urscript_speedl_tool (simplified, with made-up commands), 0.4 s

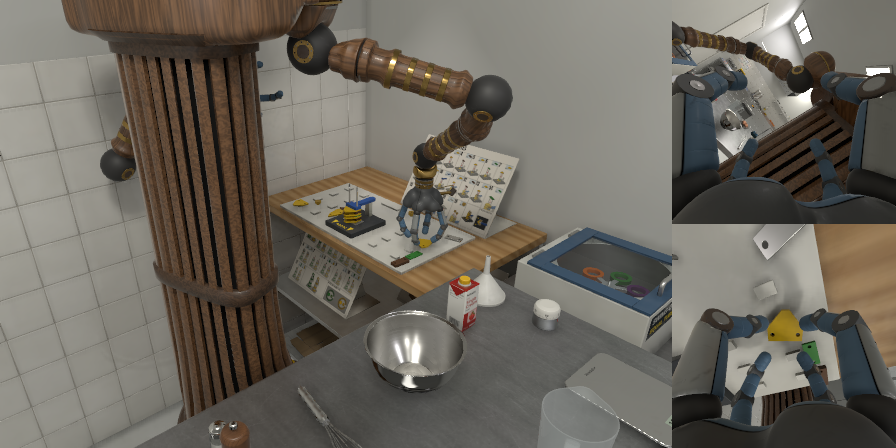R 271 801 1547, 0 100 0, -46 0 -89, 66, tips 0 -43 179, 43 0 179, 0 43 178, -43 0 179. L -257 327 1669, 66 -30 -69, 4 -90 43, 138, tips 0 79 179, 78 0 179, 0 -79 179, -78 0 179. Base. Camera 1714, -1 44 90, 100 2 0

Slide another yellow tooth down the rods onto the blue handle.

right: speedl(in_tool([-0.002, -0.001, 0.024, 0.00, 0.00, 0.00]), a=5)
right: rq_move(169)
right: set_thumb([0.000, 0.000, 0.000])
right: set_index([0.000, 0.000, 0.000])
right: set_middle([0.000, 0.000, 0.000])
right: set_ring([0.000, 0.000, 0.000])
left: speedl(in_tool([0.000, 0.000, 0.000, 0.00, 0.00, 0.00]), a=5)
left: rq_move(75)
left: set_thumb([0.000, 0.000, 0.000])
left: set_index([0.000, 0.000, 0.000])
left: set_middle([0.000, 0.000, 0.000])
left: set_ring([0.000, 0.000, 0.000])
set_base([0.000, 0.000, 0.000])
